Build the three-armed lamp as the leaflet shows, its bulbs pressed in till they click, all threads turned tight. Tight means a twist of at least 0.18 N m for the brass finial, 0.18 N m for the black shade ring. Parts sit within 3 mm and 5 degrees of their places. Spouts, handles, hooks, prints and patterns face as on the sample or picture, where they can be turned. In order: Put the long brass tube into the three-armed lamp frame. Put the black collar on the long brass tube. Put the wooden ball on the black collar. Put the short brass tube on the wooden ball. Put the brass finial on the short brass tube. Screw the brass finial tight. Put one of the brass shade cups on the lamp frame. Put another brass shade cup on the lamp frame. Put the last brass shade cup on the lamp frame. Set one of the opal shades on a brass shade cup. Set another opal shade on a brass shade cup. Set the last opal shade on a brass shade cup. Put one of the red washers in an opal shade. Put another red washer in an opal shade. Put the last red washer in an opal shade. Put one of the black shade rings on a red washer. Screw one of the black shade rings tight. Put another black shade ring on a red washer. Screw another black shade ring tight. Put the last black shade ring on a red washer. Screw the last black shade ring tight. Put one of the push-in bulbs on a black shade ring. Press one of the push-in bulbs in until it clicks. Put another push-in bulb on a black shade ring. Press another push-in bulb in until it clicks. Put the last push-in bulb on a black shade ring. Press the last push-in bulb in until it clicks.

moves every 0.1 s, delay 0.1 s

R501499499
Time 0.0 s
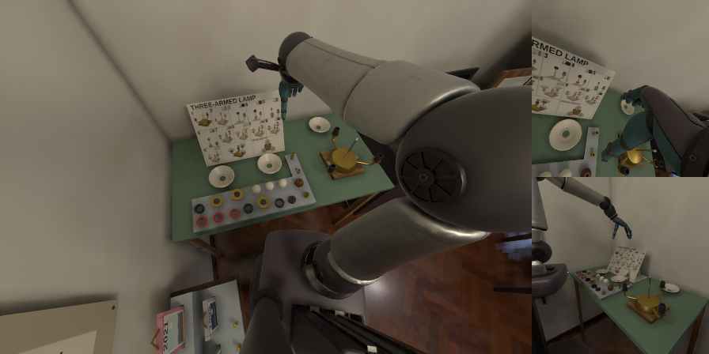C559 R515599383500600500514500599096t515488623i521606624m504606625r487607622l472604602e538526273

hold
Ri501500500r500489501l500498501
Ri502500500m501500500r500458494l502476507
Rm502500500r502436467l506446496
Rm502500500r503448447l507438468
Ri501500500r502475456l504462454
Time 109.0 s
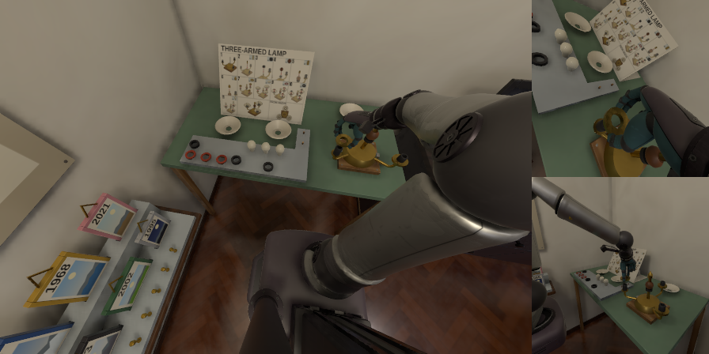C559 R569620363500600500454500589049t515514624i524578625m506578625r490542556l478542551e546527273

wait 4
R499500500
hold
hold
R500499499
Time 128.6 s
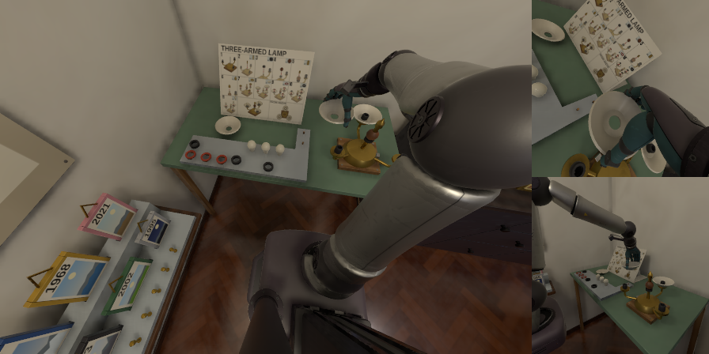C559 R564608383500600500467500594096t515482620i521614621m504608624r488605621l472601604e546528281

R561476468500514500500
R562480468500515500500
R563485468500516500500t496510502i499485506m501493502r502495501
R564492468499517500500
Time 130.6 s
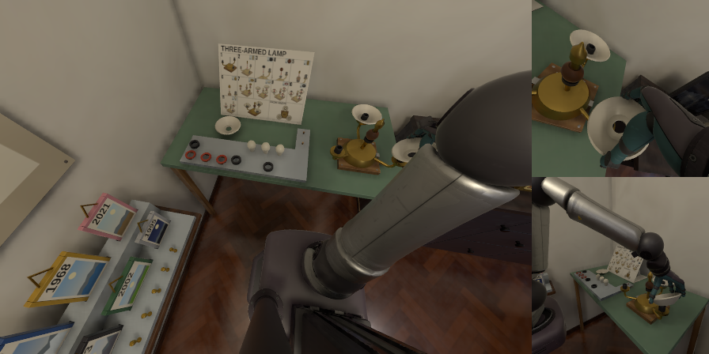C559 R626622353499600499535501594096t515481619i521610622m504608625r488602621l472601604e554529283

R501495499507500514500
R500494499508500516500
R501494498508500517500
R500495498509500517500i499491503m501492501
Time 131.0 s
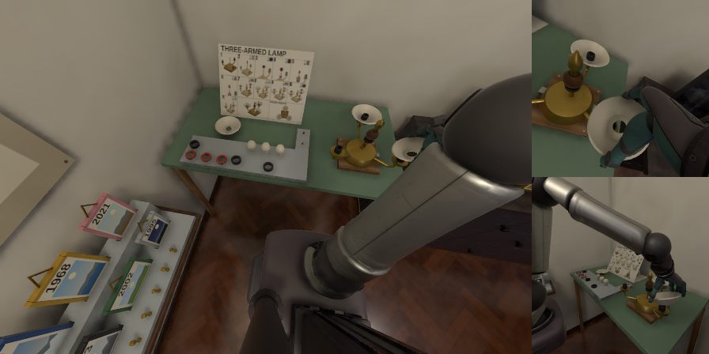C559 R625621353485599506535500594096t515481619i521610622m504608625r488602621l472601604e558530284

R500495499508500516500
R500496499507500514500
R500497499505500509500
hold
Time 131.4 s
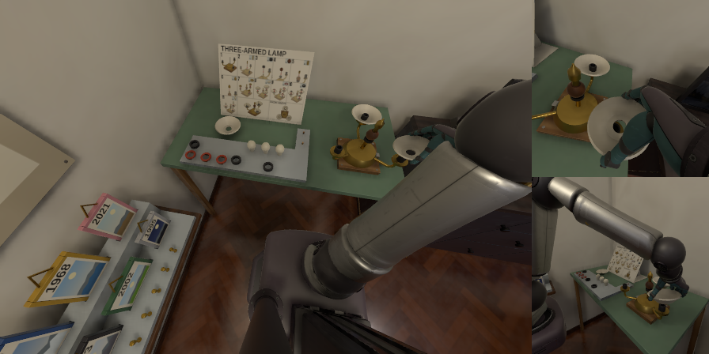C559 R625619353467593515535498594096t515481619i521610622m504608625r488602621l472601604e564532286

Ri499493503r500496501
hold
R500499499
hold
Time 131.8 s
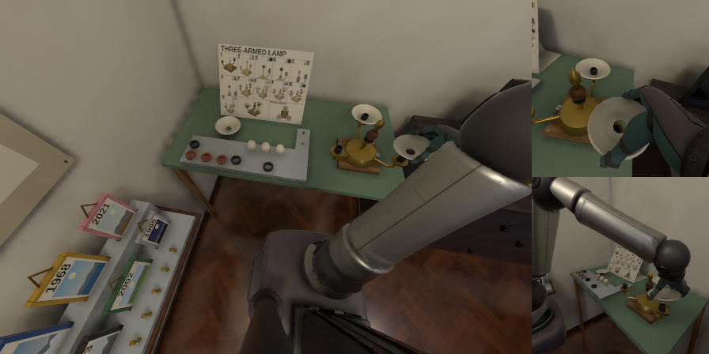C559 R625619353463591517535497594096t515481619i521610622m504608625r488602621l472601604e566533286

R500503499501500503500
R500510499504499508500
R501515499505499510500
R501516499505500509500
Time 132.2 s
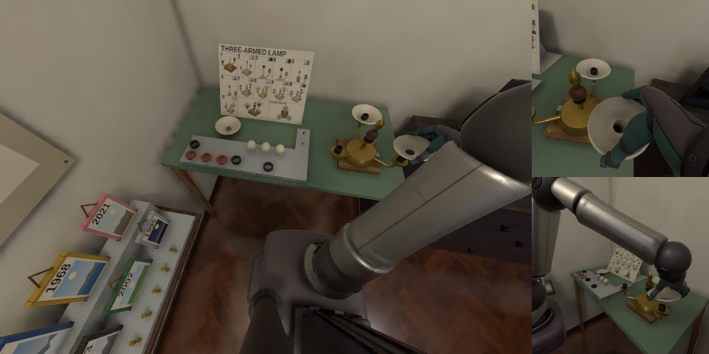C559 R625620353460590518535497594096t515481619i521610622m504608625r488602621l472601604e567534287

R501515498503500506500
R499514499
R499514499
R499514499
